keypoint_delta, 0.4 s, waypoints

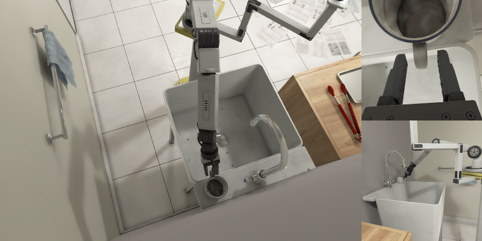R 155 1016 150, 17 79 -59, -96 0 -27, 35. Camera 1943, 2 94 35, 100 -3 0

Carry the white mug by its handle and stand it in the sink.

R506518487498501499498501501
